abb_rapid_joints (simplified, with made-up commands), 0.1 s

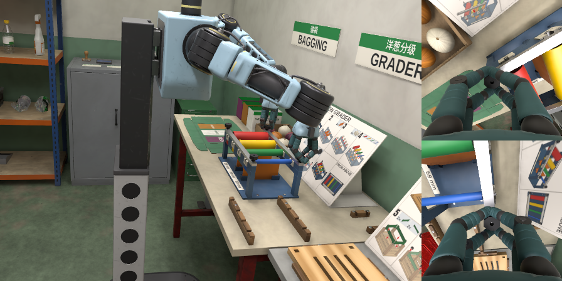R joints 68 31 -86 97 70 -85 71, 454 -89 150, 0 -1 -100, 100 -8 0, 0, tips 20 -6 130, 19 3 130, -19 7 131, -19 0 128. L joints 100 50 -125 106 -91 62 -69, 448 232 153, 0 0 -100, -54 -84 0, 0, tips 20 -1 127, 19 -8 132, -19 0 127, -19 8 131. Torso joints 811. Base. Camera -127 -1169 620, 22 91 -35, 98 -20 10
T_ROB_R: MoveAbsJ [68.0,31.0,-85.9,96.9,69.9,-85.1,71.0], v10, fine, tool0;
T_ROB_R: g_MoveTo 0.0;
T_ROB_R: Set_thumb [20.0,-6.0,129.7];
T_ROB_R: Set_index [18.6,2.7,129.5];
T_ROB_R: Set_middle [-18.6,7.3,130.8];
T_ROB_R: Set_ring [-18.6,-0.3,127.6];
T_ROB_L: MoveAbsJ [100.4,50.1,-125.3,105.9,-90.9,62.0,-68.7], v10, fine, tool0;
T_ROB_L: g_MoveTo 0.0;
T_ROB_L: Set_thumb [19.8,-0.8,126.9];
T_ROB_L: Set_index [18.6,-8.4,131.9];
T_ROB_L: Set_middle [-18.6,-0.2,127.2];
T_ROB_L: Set_ring [-18.6,8.3,131.4];
Set_torso [811.2];
Set_base [0.0,0.0,0.0];

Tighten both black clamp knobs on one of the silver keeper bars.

T_ROB_R: MoveAbsJ [68.1,31.1,-85.8,97.1,70.0,-85.2,71.2], v10, fine, tool0;
T_ROB_R: Set_thumb [18.9,12.8,118.9];
T_ROB_R: Set_index [18.6,-23.2,111.1];
T_ROB_R: Set_middle [-18.6,-21.4,111.7];
T_ROB_R: Set_ring [-18.6,20.3,113.1];
T_ROB_L: MoveAbsJ [100.4,50.2,-125.3,106.0,-90.9,62.1,-69.0], v10, fine, tool0;
T_ROB_L: Set_thumb [18.9,-13.3,119.2];
T_ROB_L: Set_index [18.6,22.5,111.8];
T_ROB_L: Set_middle [-18.6,21.4,112.6];
T_ROB_L: Set_ring [-18.6,-22.1,111.2];
Set_base [0.0,-0.1,0.0];
